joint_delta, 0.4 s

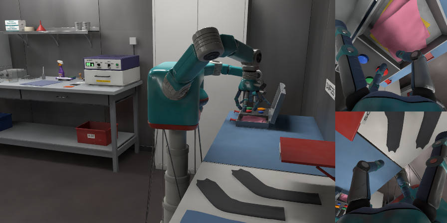R joints 129 80 -112 127 -60 75 72, 341 -266 308, -1 0 -100, -98 21 1, 44, tips 0 -29 123, 96 0 109, 0 28 123, -96 0 109. L joints 51 81 -57 71 -87 81 -98, 459 589 123, 0 1 -100, -15 -99 -1, 32, tips 0 23 123, 97 0 108, 0 -23 123, -97 0 108. Torso joints 504. Base. Camera 232 -1601 628, -17 95 -25, 98 17 -1

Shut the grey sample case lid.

R501501500503500500502500t500500500i500500500m500500500r501500500 L498502501503501499500501t500500501i499500501m500499500r501500500 B497499515
